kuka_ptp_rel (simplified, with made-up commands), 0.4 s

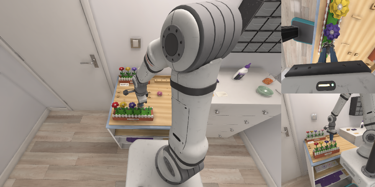R joints -27 16 132 -2 31 -82, 396 165 193, 1 -1 -100, 94 33 1, 12. Torso joints 586. Base. Head 2 51. Camera 0 153 792, 63 2 -78, 3 -100 0

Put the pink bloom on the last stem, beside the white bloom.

PTP_REL {A1 6.89, A2 0.71, A3 -5.01, A4 0.90, A5 4.36, A6 -1.47}
GRIP(50.6)
SET_torso({t1 0.8})
